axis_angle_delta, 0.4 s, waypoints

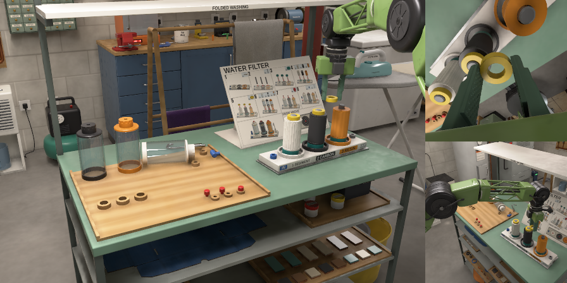R 1034 -296 194, 0 1 -100, -37 -93 -1, 38. Base. Camera -56 568 592, 86 -35 -38, -38 -92 0

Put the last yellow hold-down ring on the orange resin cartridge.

position: 2.0 -6.4 -1.8; rotation: -0.09 -0.04 -1.00 3.8; gripper: 2.8
base: 0.0 0.0 0.0
